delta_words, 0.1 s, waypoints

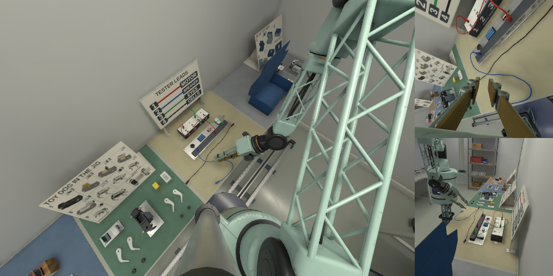R 74 803 224, -67 74 -7, 73 68 4, 28. Base. Head 42 66. Camera 940, 0 91 41, 100 0 0

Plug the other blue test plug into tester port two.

R right 11 down 3 near 16 tipnear 10 cw 8 tipright 1 open 1 B500500500 E499499
